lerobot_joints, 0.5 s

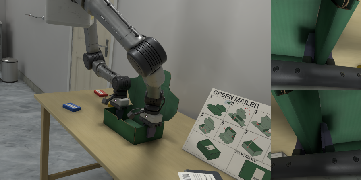R joints 52 35 -109 92 52 -54 42, 378 -179 38, -1 2 -100, -53 85 2, 21. L joints 6 15 -63 97 13 -86 95, 250 24 30, 0 0 -100, -53 85 0, 9. Torso joints 542. Base. Camera 159 -1278 542, 12 96 -27, 99 -9 11
{"right_j1.pos": 52.3, "right_j2.pos": 34.9, "right_j3.pos": -108.9, "right_j4.pos": 91.6, "right_j5.pos": 51.8, "right_j6.pos": -54.0, "right_j7.pos": 42.3, "right_grip.pos": 22, "left_j1.pos": 6.3, "left_j2.pos": 15.2, "left_j3.pos": -63.0, "left_j4.pos": 96.8, "left_j5.pos": 12.5, "left_j6.pos": -86.2, "left_j7.pos": 94.6, "left_grip.pos": 10, "t1.pos": 541.8, "forward.pos": 0.0, "left.pos": 0.0, "turn_left.pos": 0.0}

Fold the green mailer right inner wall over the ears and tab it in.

{"right_j1.pos": 52.5, "right_j2.pos": 34.8, "right_j3.pos": -109.0, "right_j4.pos": 91.7, "right_j5.pos": 50.9, "right_j6.pos": -55.0, "right_j7.pos": 43.1, "right_grip.pos": 0, "left_j1.pos": 6.2, "left_j2.pos": 15.1, "left_j3.pos": -62.9, "left_j4.pos": 96.2, "left_j5.pos": 12.4, "left_j6.pos": -85.6, "left_j7.pos": 94.8, "left_grip.pos": 0, "t1.pos": 541.5, "forward.pos": 0.1, "left.pos": -0.1, "turn_left.pos": 0.0}
